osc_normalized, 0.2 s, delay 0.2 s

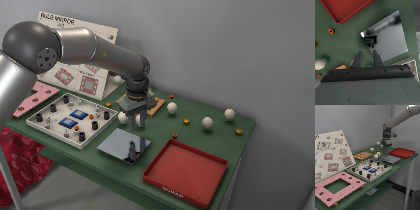R 624 -121 64, 0 0 -100, -91 41 0, 32. Base. Camera -29 -535 702, 72 37 -58, 48 -88 3

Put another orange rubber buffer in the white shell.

[0.179, -0.246, -0.023, 0.005, 0.007, -0.021, 0.42, 0.000, 0.000, 0.000]
